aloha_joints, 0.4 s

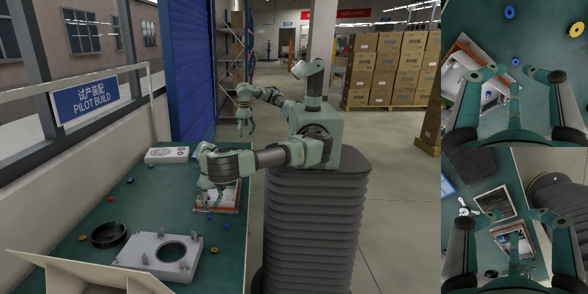R joints 105 75 -84 133 -119 128 65, 323 -347 1046, 0 0 -100, -62 78 0, 53, tips 0 -34 147, 30 17 147, -30 17 147. L joints 94 38 -105 113 -120 92 128, 448 158 896, 0 0 -100, 17 98 0, 33, tips 0 25 147, 21 -12 147, -21 -12 147. Torso joints 358. Base. Camera 256 1143 1545, 13 -92 -36, -99 -12 -3
[1.639, 0.657, -1.831, 1.980, -2.092, 1.604, 2.239, 0.23, 0.000, 0.025, 0.147, 0.021, -0.012, 0.147, -0.021, -0.012, 0.147, 1.830, 1.310, -1.458, 2.319, -2.076, 2.237, 1.141, 0.37, 0.000, -0.034, 0.147, 0.030, 0.017, 0.147, -0.030, 0.017, 0.147, 0.358, 0.000, 0.000, 0.000]

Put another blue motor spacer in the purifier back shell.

[1.639, 0.657, -1.831, 1.980, -2.092, 1.604, 2.239, 0.24, 0.000, 0.025, 0.147, 0.022, -0.012, 0.147, -0.022, -0.013, 0.147, 1.830, 1.310, -1.458, 2.319, -2.076, 2.237, 1.140, 0.37, 0.000, -0.034, 0.147, 0.030, 0.017, 0.147, -0.030, 0.017, 0.147, 0.358, 0.000, 0.000, 0.001]
